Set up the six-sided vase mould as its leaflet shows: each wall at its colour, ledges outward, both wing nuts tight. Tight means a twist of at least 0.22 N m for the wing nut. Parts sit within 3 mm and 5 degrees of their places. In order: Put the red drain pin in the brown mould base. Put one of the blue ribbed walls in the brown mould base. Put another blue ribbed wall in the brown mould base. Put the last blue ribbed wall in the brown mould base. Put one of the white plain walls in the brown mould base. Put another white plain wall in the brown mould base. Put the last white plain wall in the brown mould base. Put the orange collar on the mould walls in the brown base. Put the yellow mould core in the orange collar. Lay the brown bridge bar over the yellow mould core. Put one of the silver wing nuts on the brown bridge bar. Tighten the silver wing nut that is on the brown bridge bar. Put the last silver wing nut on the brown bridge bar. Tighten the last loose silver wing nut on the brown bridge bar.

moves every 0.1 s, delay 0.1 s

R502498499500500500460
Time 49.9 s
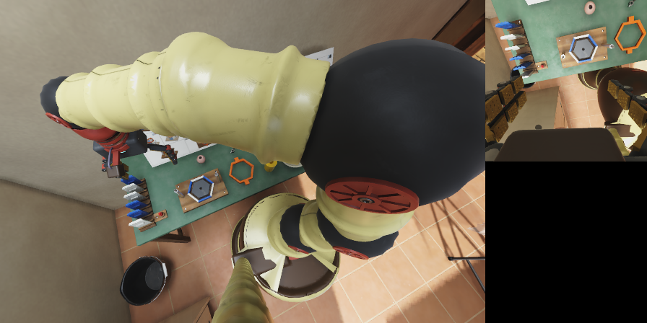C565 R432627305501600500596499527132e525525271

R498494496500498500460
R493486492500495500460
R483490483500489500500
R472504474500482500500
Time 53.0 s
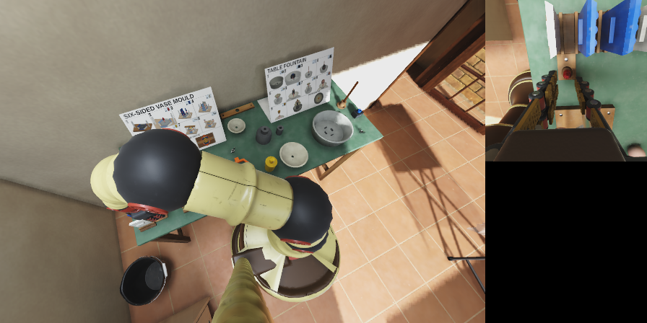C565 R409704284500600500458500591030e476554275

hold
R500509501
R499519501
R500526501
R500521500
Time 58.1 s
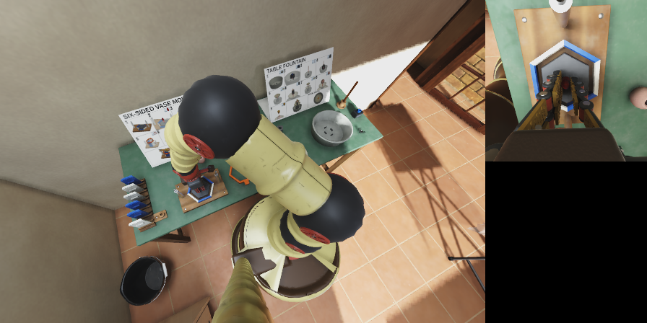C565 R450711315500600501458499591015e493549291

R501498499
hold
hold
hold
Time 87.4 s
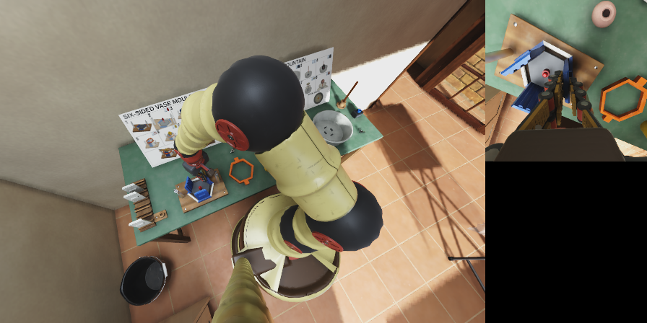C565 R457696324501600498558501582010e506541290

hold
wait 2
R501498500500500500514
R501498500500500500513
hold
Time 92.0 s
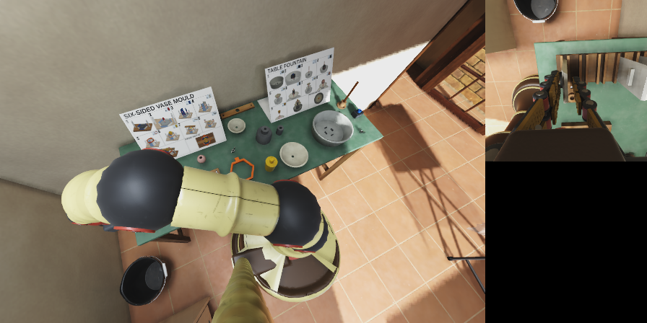C565 R392698274500600500458500591021e470558269

hold
hold
hold
hold
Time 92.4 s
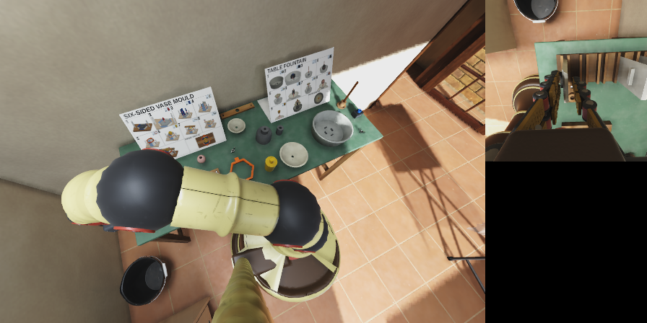C565 R392698274500600500458500591020e470558269

hold
hold
hold
hold
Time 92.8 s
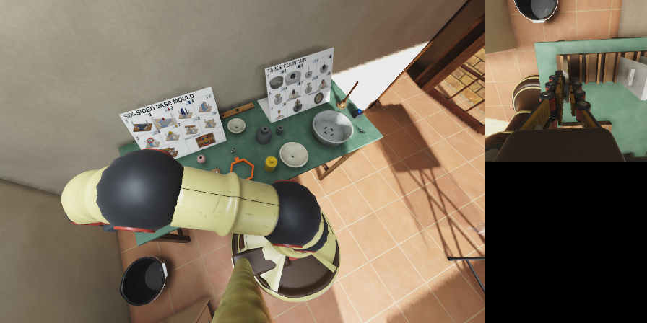C565 R392698274500600500458500591008e470558269

hold
R501486499500501500500
R503473499500503500500
R512460498500508501500
R525457496500513500500
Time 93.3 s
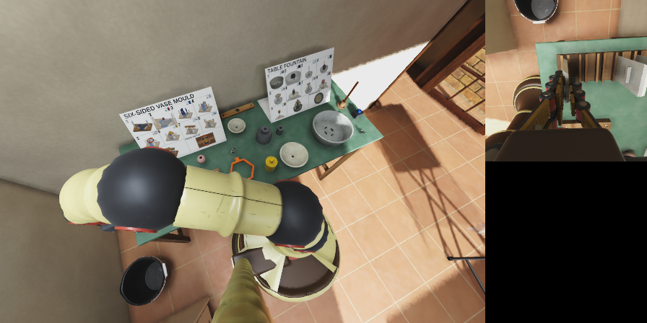C565 R393692274500600500461500592007e475553269

R538460495500518500500
R548468495500521499500
R555480498500523499500
R556486504500525498500
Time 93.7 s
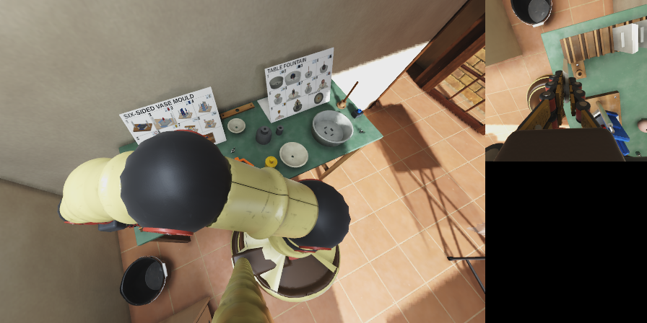C565 R408678273499600500485500599007e492541268

R555491513499526498500
R552494523499526498500
R546497534500526499500
R539499542501525499500
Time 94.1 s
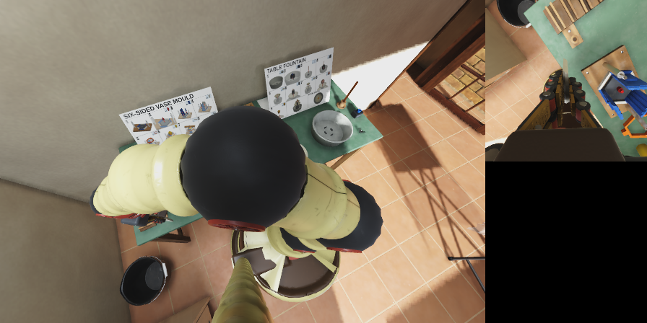C565 R428675279500600499520501598007e507535270

R533503548501523499500
R527509549500522499500
R520520542501518499500
R515531531501514499500
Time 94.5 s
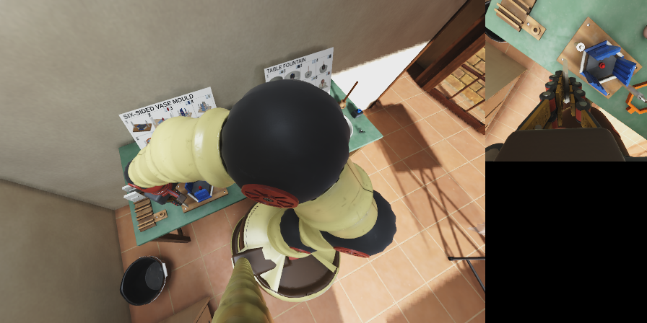C565 R439677295500600499546501589007e510534274

R508533517501508499500
R504526506
R501514500
R502504499501500501500
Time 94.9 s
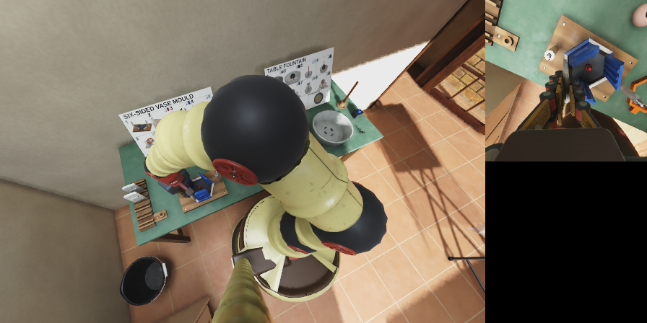C565 R442689303501600499558500582007e503539280

hold
hold
hold
R501499500
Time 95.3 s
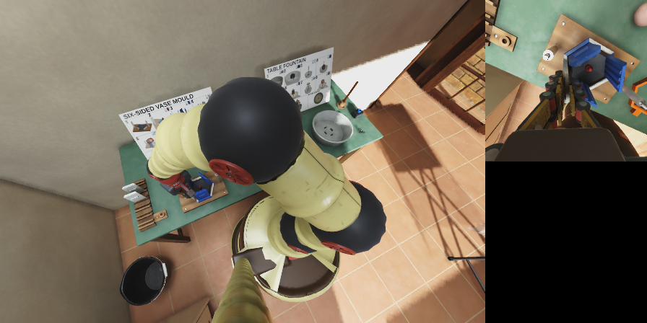C565 R442690304501600500558500582007e503539280

R502500502
R504501503501500500500
R505502504
R504502502
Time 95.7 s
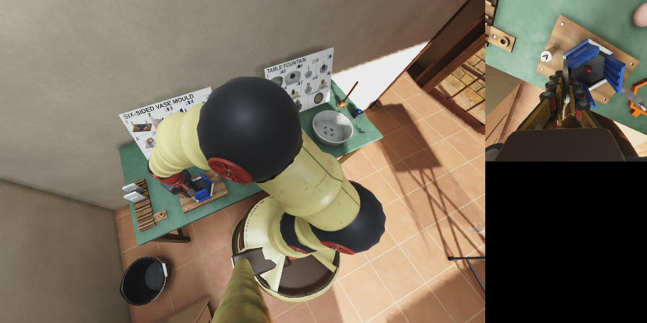C565 R443691305501600500558499582007e503539280

R503503502
R503504501500499500500
R502505500
R501504499
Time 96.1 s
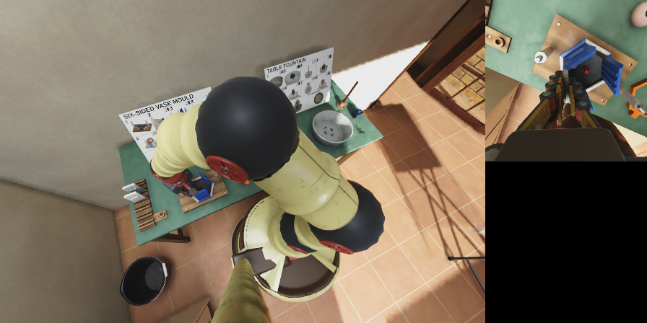C565 R444693306501600500557499582007e502540281

R501504499
R501504499
R502505499
R501504500
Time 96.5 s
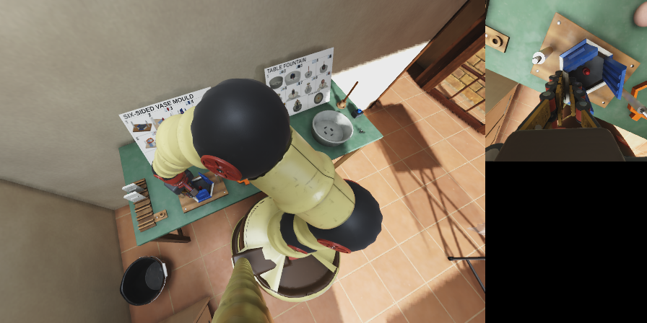C565 R444695306501600500557499582007e500541282

hold
R501498499
hold
hold
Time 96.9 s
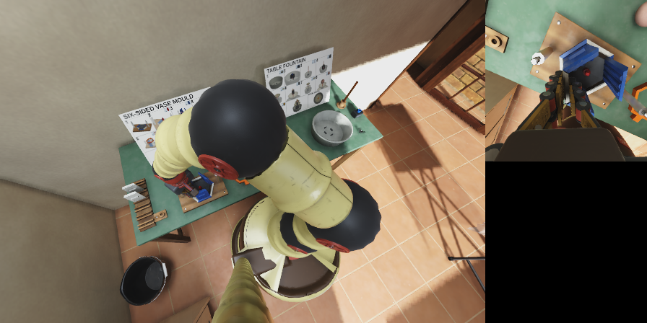C565 R444696306501600500557499582007e500542282

hold
hold
hold
R501498500500500500515
R501498500500500500514
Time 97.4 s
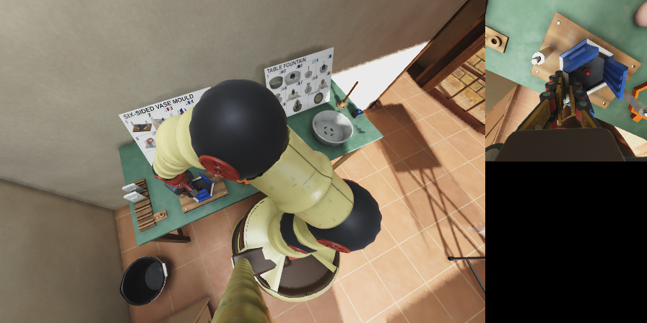C565 R444696306501600500557499582007e500542282

hold
hold
hold
hold
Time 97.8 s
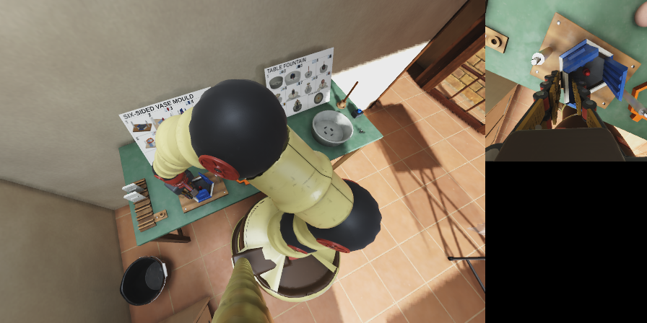C565 R444696306501600500557499582022e500541282

hold
hold
R502486499
R501472499
R495457499500495501500
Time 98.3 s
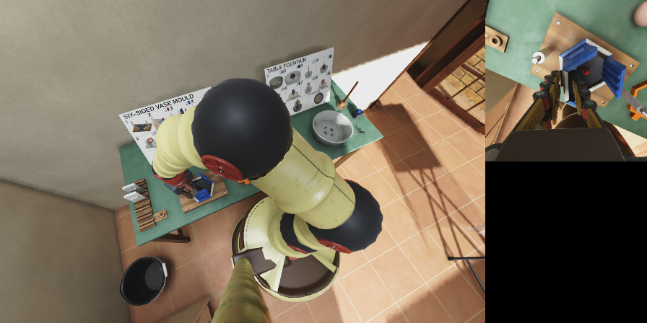C565 R444691306501600500557499582022e504539280

R488452498500490500500
R472456498500485500500
R458466498500481500500
R448479498500478499500
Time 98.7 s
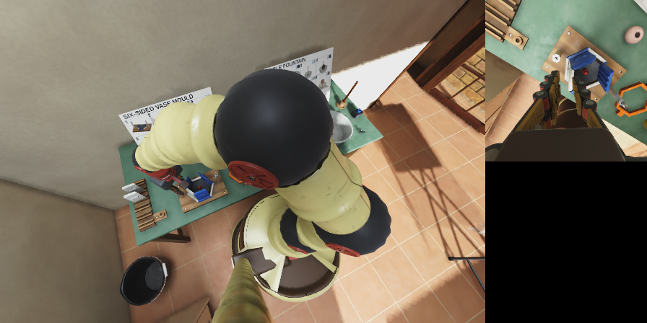C565 R436676305500600501544500590022e508535278

R444488497500477500500
R444494496500476500500
R444496496500475501500
R445499497500474501500
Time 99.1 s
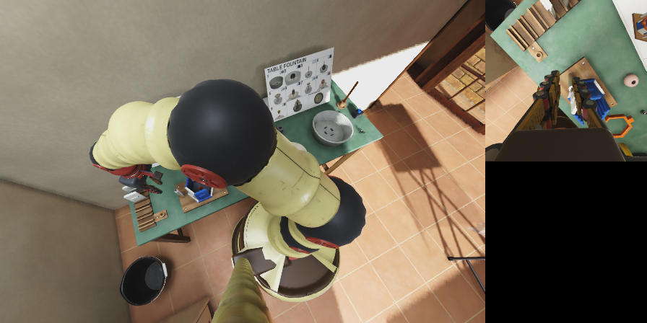C565 R412672304501600501509499600022e493541279

R445501497500475501500
R446506497500476501500
R447512497500478502500
R455523497500480502500
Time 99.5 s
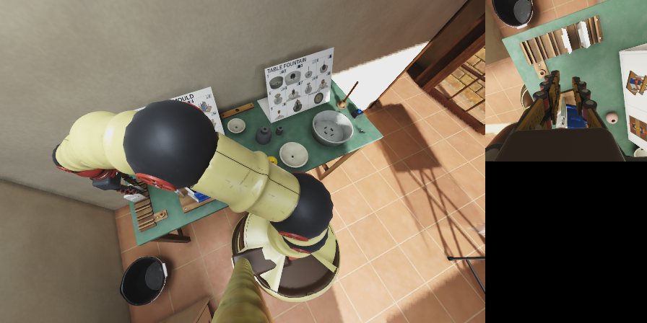C565 R390674303501600500476500597022e477551281

R465531498500483501500
R480532498500488501500
R492525499500493502500
R500513499
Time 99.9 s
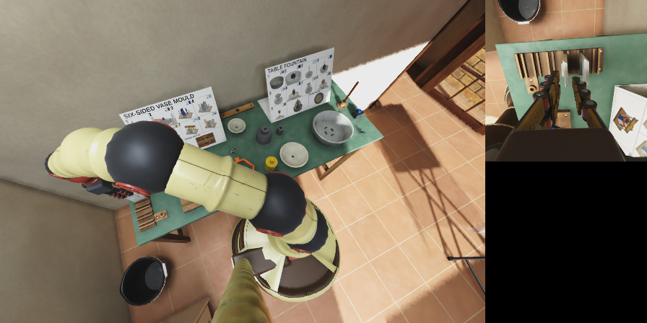C565 R380686302501600500459501591022e467561282

hold
hold
R501499500500500500500
hold
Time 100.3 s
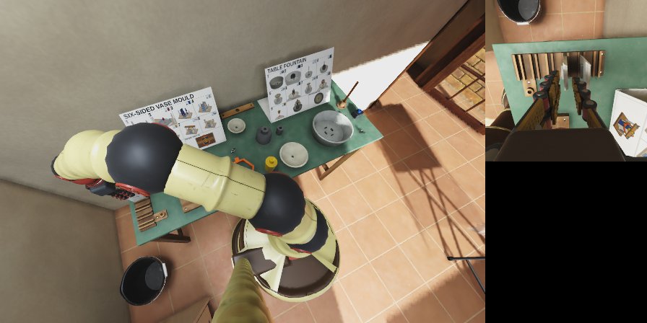C565 R379688302500600500458500591022e466561282

hold
R501509499
R502519498
R502526498
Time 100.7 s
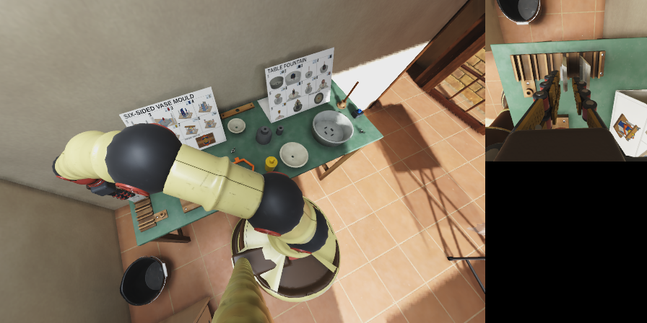C565 R379692302500600500458500591022e464564283

R501522499
R501512500
R502503499
hold
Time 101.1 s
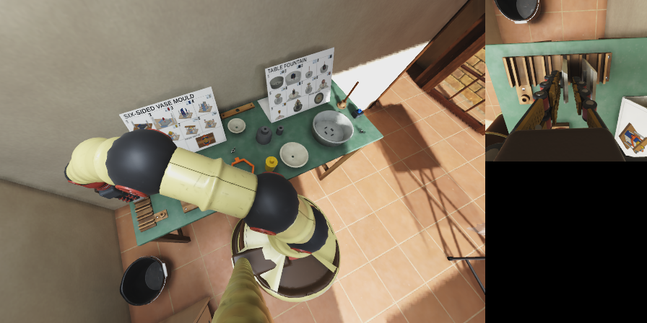C565 R379698302500600500458500591022e463566283

R502498499500500500479
hold
hold
hold
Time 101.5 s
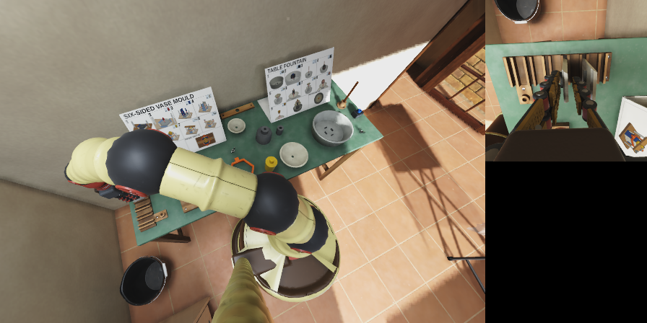C565 R379698302500600500458500591022e462567283

hold
hold
hold
hold
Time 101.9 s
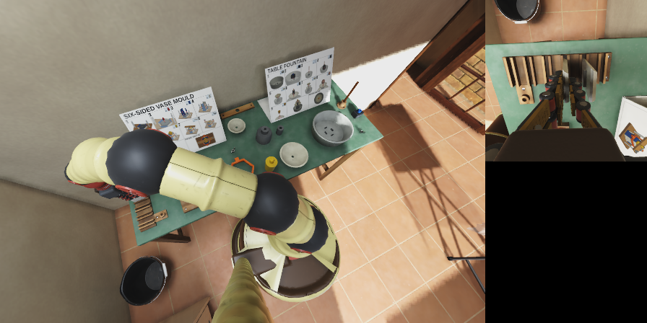C565 R379698302500600500458500591008e462567283

hold
hold
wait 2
R502486499500499501500
R502473499500498501500
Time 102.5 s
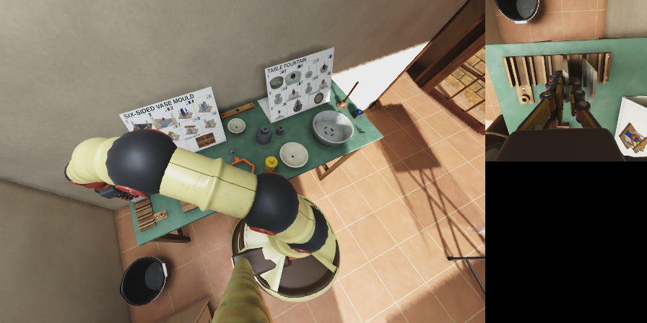C565 R380697302500600500458500591007e463566283

R505456500500495500500
R511448500500491499500
R518444502500487500500
R526447502500486500500
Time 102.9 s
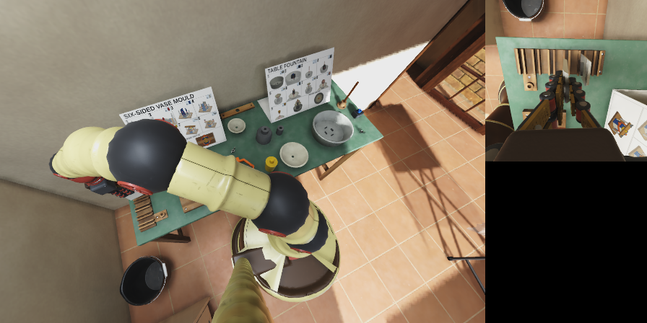C565 R383679303500600500448500585007e472555282

R535452504500485499500
R542458504501484499500
R548465506501482499500
R552471506500482499500
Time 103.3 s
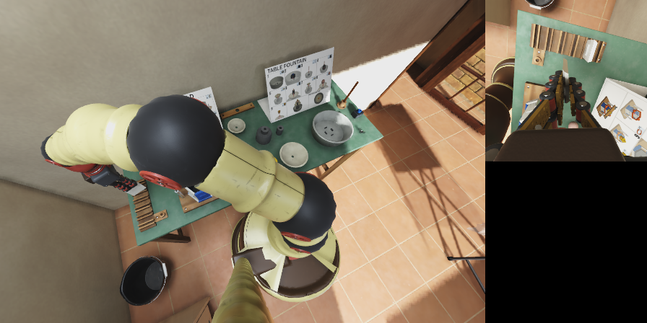C565 R398663305499600501431499572007e488542280

R555477506500481499500
R556481506500481499500
R557485506500481499500
R558488507500482498500
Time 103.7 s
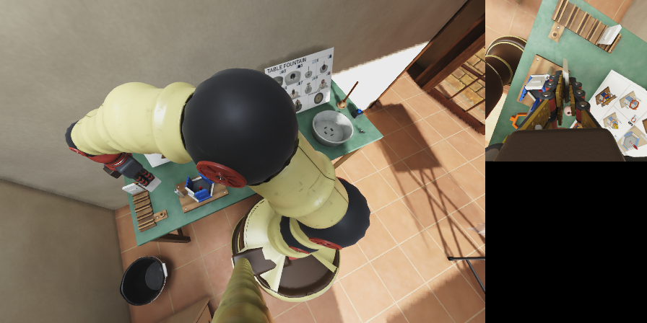C565 R419655307499600500415499552007e506533277

R559491507501482498500
R559493507501482499500
R559495507501483499500
R559497507500484499500
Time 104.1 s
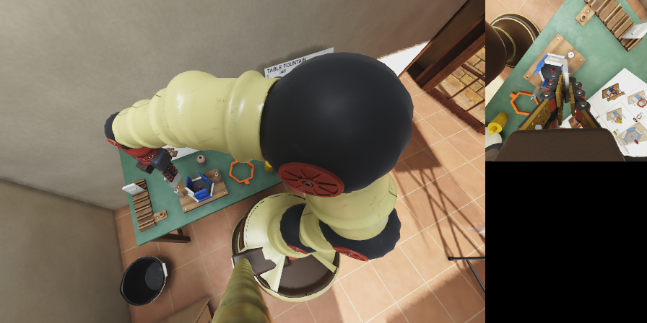C565 R441653311499600500405499530007e523528273

R559501507500485498500
R556508507500487498500
R542524505501490499500
R526540503501493499500
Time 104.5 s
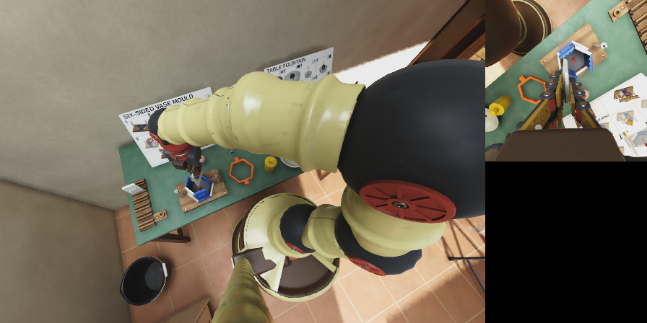C565 R461657314499600500401499513007e534527269

R512553501
R504556500
R502554499
R502548499
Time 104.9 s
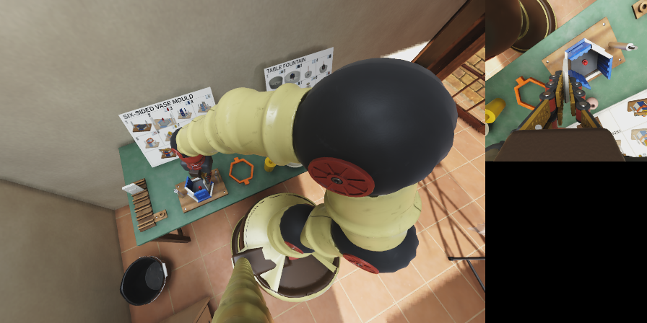C565 R464678314501600500400501509007e523532276

R503536499
R502523499
R502510499
R501503499
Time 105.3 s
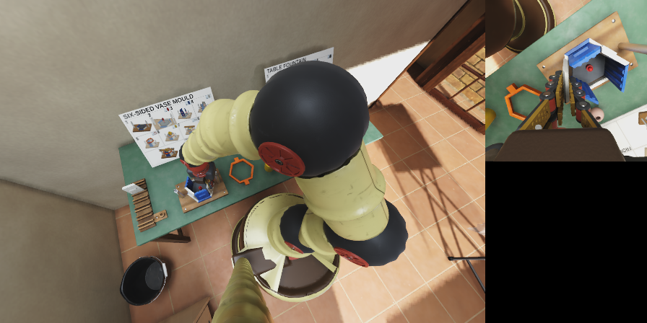C565 R464690314500600500400500509007e516536281

hold
hold
R500499500
R498500500
R497501500
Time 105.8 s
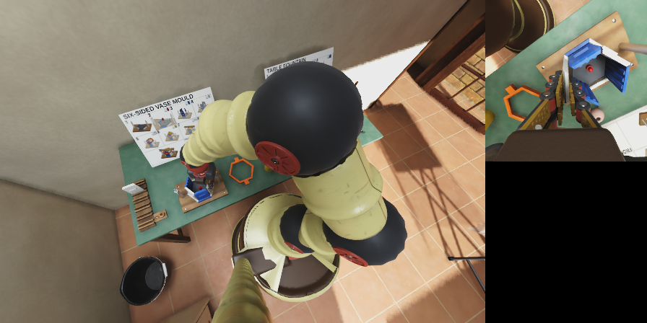C565 R464690314500600500400500509007e515536281

R496501500
R497502500
R497503500
R498504500
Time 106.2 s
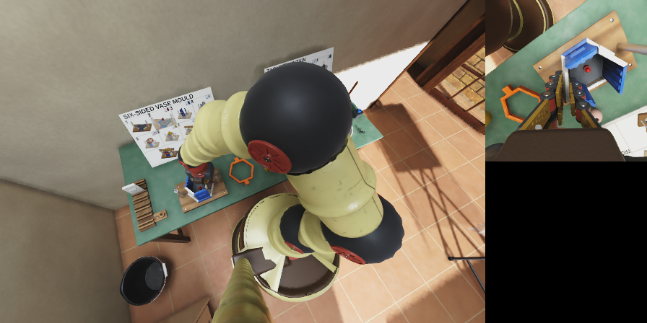C565 R462692314501600500400501509007e513537282

R499504500
R501504500
R502504499
R502504499500500501500
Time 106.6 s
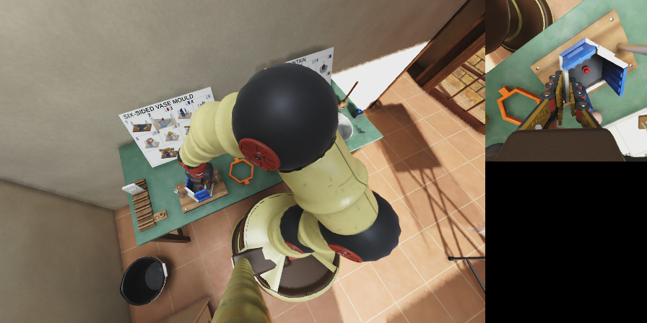C565 R462694314500600500400500509007e512538283

R501505499
R501505500
hold
hold
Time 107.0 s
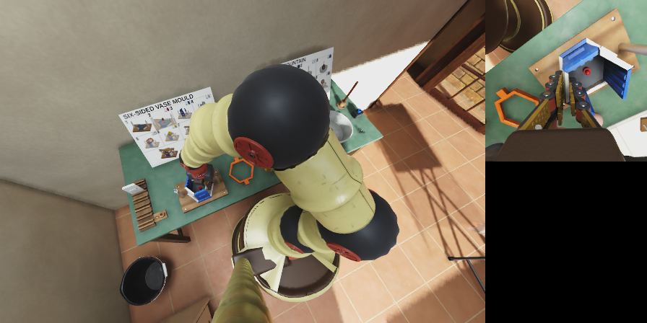C565 R461696314500600500400500509007e510539284

R501498499500500500500
hold
hold
hold
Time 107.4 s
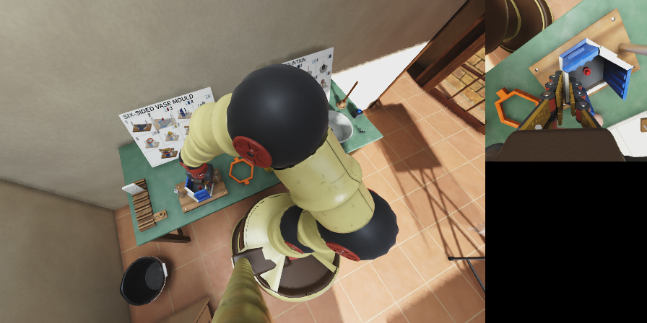C565 R461696314500600499400500509007e510539284

R501498500500500501514
hold
R501499500500500500500
hold
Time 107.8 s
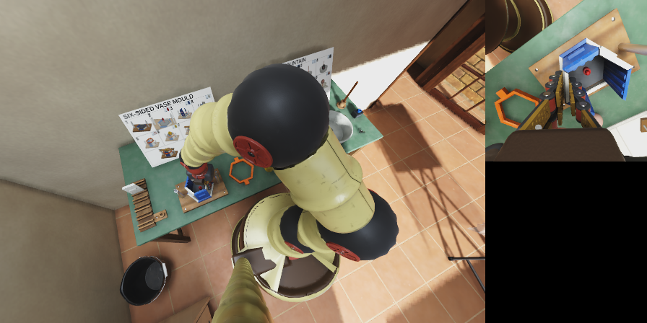C565 R461696314500600499400500509009e510539284

hold
R501498499
hold
hold
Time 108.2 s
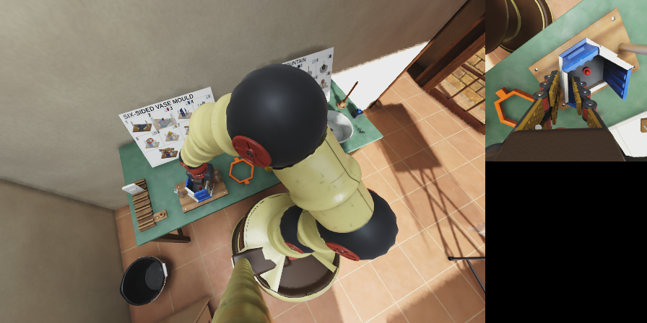C565 R461696314500600499400500509022e510539284

R501496499
R502486499501500500500
R500473499501501500500
R492459499500504500500
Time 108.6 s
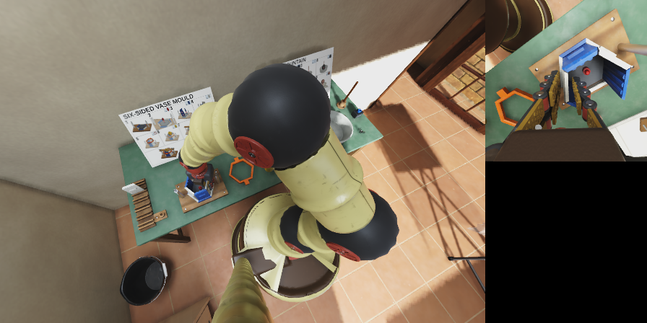C565 R462693314500600500400500509022e514537282

R480454498500509500500
R463461499500513500500
R450474498499516500500
R441487498499518500500
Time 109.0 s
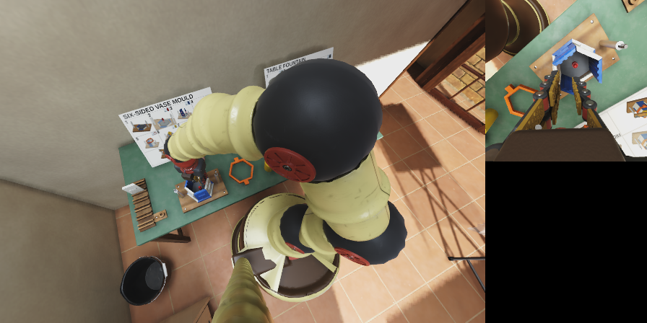C565 R451678314500600501403500522022e513534279

R439494498499520500500
R440497498500521501500
R441498498500522501500
R442498497500522501500
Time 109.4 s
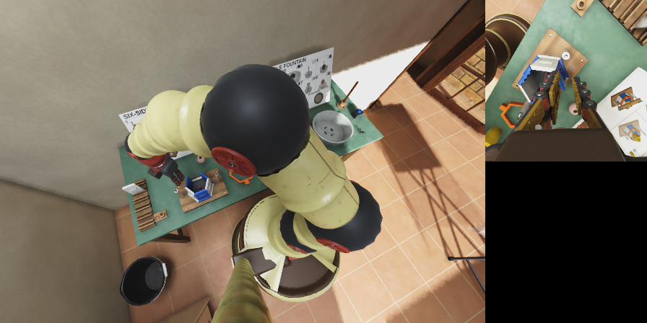C565 R428675313501600500412501548022e499539282

R441498497499522501500
R440498498500521502500
R440499498500521502500
R441501498500520501500
